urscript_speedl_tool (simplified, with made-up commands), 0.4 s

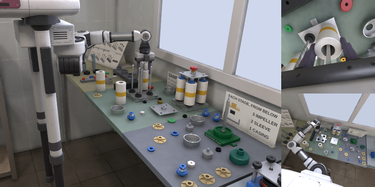R 37 447 1506, 0 100 -1, 94 0 33, 57. Base. Camera 588, 1 36 93, 100 -4 0

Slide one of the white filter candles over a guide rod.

speedl(in_tool([0.000, 0.000, 0.000, 0.00, 0.00, 0.00]), a=5)
rq_move(97)
set_base([0.000, 0.000, 0.000])
